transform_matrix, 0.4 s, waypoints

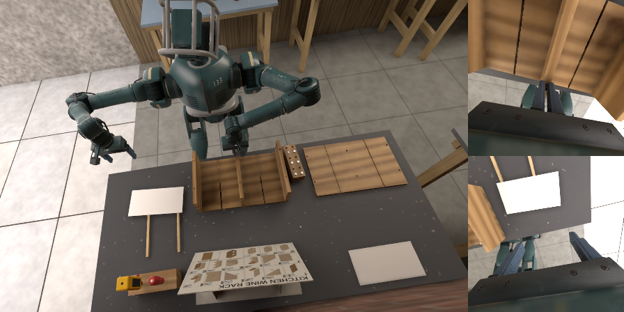R 354 -374 278, 0 1 -100, -1 -100 -1, 89. L 344 92 147, 1 0 -100, 1 -100 0, 6. Base. Camera 888 86 1105, -49 -1 -87, 14 99 -8
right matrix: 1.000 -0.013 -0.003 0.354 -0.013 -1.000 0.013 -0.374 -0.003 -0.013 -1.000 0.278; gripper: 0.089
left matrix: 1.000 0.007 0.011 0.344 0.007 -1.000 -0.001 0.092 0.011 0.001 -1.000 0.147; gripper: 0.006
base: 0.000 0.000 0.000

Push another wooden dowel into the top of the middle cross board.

right matrix: 1.000 -0.013 -0.004 0.355 -0.013 -1.000 0.013 -0.374 -0.004 -0.013 -1.000 0.278
left matrix: 1.000 0.007 -0.002 0.344 0.007 -1.000 0.000 0.093 -0.002 0.000 -1.000 0.147; gripper: 0.016
